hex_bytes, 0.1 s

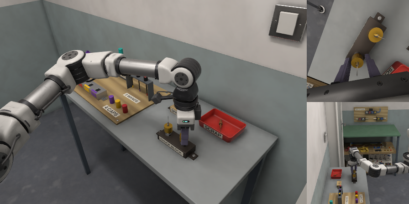R 70 505 529, 0 100 -1, 7 1 100, 37. Base. Camera 566, -3 57 82, 100 5 0

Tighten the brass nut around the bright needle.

7FF80180081080F557AAA800800800
